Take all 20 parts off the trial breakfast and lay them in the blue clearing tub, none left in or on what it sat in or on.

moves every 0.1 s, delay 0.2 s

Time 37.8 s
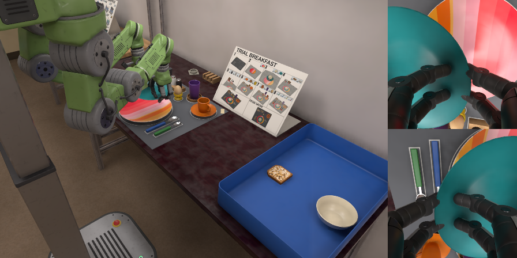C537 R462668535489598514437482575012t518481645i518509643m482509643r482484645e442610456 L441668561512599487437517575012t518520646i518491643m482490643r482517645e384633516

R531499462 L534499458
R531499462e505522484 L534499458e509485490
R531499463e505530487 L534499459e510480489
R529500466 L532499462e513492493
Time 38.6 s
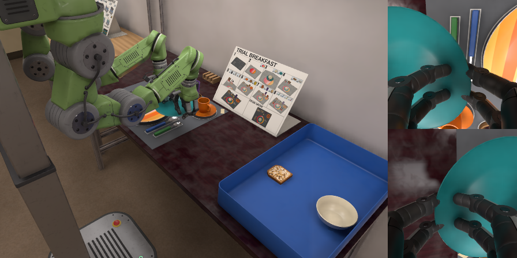C537 R489668504489598514437482575011t518481646i518509643m482509643r482484646e446620439 L468668530511598487437517575013t519520646i518491643m482490643r482517645e393631509

hold
hold
hold
B500498500
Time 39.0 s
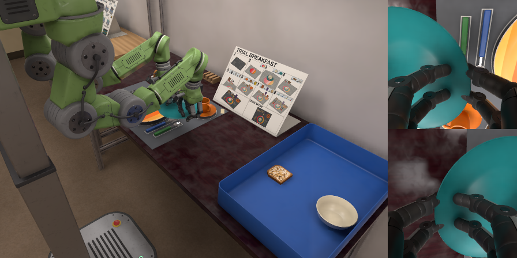C537 R492668501489598513437483575011t518481646i518509643m482509643r482484646e446619437 L471668526512598487437518575012t519519646i518491643m482490643r482517645e395632508

L501499497 B500494500
B500488500
Ri500496498m500502502 B499482500
B498476500
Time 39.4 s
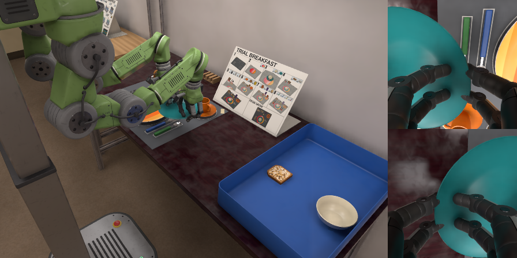C537 R493668500489599513437483576011t518481646i518509643m482509643r482484646e447619437 L471668526512598486437518575012t519519646i518491643m482490643r482517645e396632507

B498470500
B499465500
B498460500
B498455500
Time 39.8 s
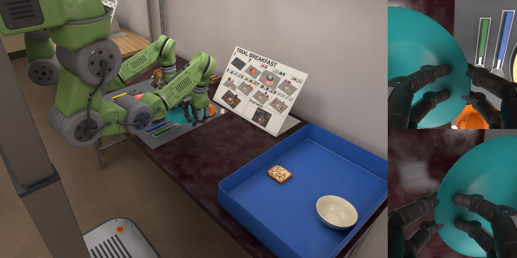C537 R500668490489599513437483575011t518481646i518508642m482509643r482483646e453619428 L478668516512598486437518575012t519519646i518491643m482491643r482517645e402632499

B498450500
B497446500
B497443500
B497441500
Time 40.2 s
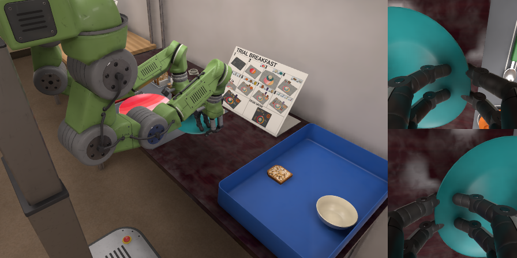C537 R512668474489599513437483575011t518481646i518508642m482509643r482483646e465619413 L491668500512598486437518575012t519519646i518491643m482491643r482517645e414632483

Lt500491496i500500501 B497439500
B497437500
B497435500
B497435500
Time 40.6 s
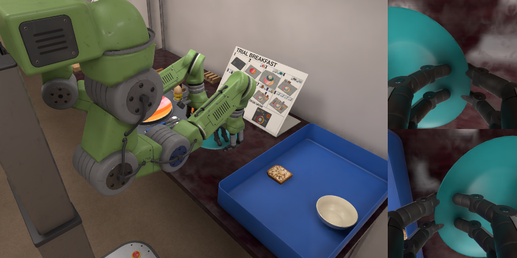C537 R528668452489599513437483575011t518481646i518508642m482509643r482483646e480619392 L507668478512598486437518575012t519519646i518491643m482490643r482517645e429632462

B497435500
B496435500
B496437500
B497439500
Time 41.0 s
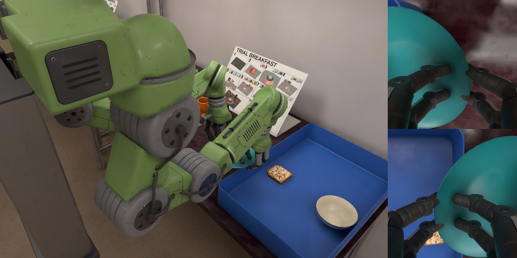C537 R546668429489599513437483575011t518481646i518508642m482509643r482483646e498619369 L524668454512598486437518575012t519519645i518491643m482491643r482517645e447632439

B498442500
B497445500
B497448500
B498452500
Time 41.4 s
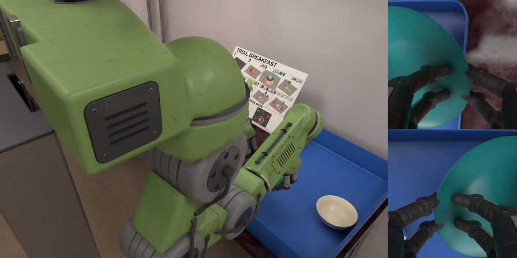C537 R562668407489598513437483575011t518481646i518508642m482509643r482483646e514619347 L540668433512598487437518575012t519519645i518491643m482491643r482517645e463632417

B498457500
B498462500
B498467500
B499473500
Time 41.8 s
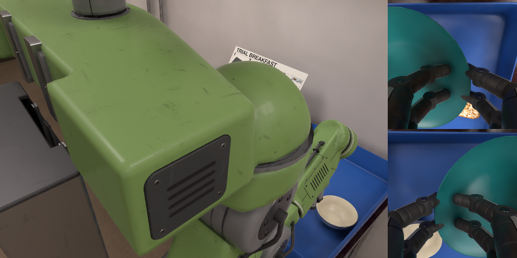C537 R574668391489598513437483575011t518481646i518508642m482509643r482483646e527619329 L553668416512598486437518575012t519519645i518491643m482491643r482517645e476632400

B499479500
B499484500
B499490500
hold
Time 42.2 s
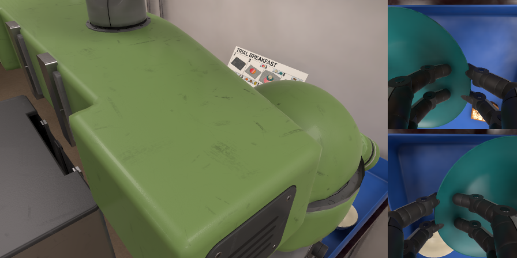C537 R581668382489598513437483575011t518481646i518508642m482509643r482483646e534619319 L559668407512598486437518575012t519519645i518491643m482491643r482517645e483632390

hold
hold
hold
hold
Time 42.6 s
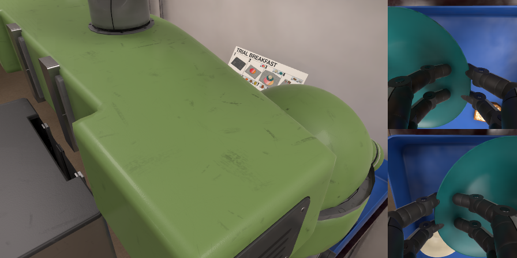C537 R581668381489599513437483575011t518481646i518508642m482509643r482483646e536619317 L560668406512598486437518575012t519519645i518491643m482491643r482517645e484632388

hold
R499507499 L502507495
R500516499 L503516495
R500526500 L504525496
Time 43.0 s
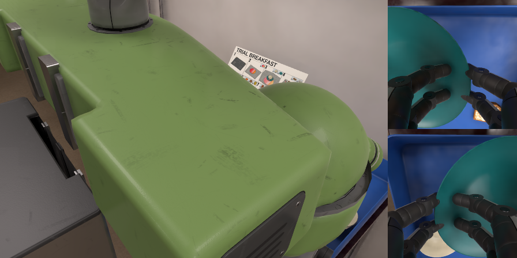C537 R581668381489599513437483575011t518481646i518508642m482509643r482483646e536619317 L560668406512598486437518575012t519519645i518491643m482491643r482517645e484632388

R500533500 L503532496
R499538500 L502538496
R498540501 L501540497
R497539501 L500538497
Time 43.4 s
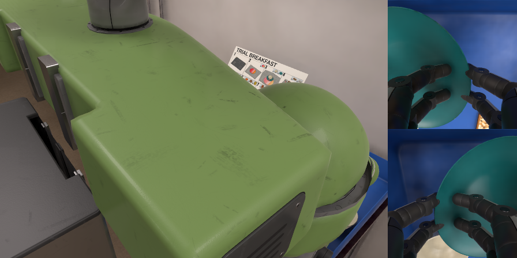C537 R582681380489598513437483575011t518481646i518508642m482509643r482483646e536624317 L561681405511598486437518575012t519519645i518491643m482491643r482517645e484636387

R497533501 L500533497
R497525501 L501525497
R498516501 L501516498
R497508502 L501507498
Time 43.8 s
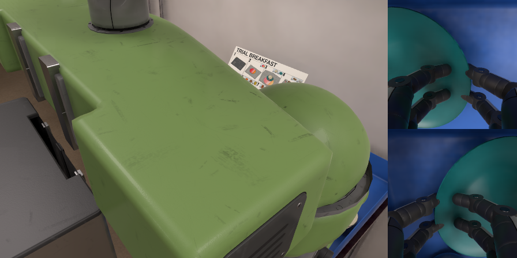C537 R582697380488598513437483575011t518481646i518508642m482509643r482483646e535630316 L561697405511598486437518575012t519519645i518491643m482491643r482517645e482641387

hold
hold
R498499501
Rt500506498i500497499m500502501r500507497 Lt500493498r500494498
R498499501t500502499i500499499m500501500r500502499 L500499499t500498499r500498499
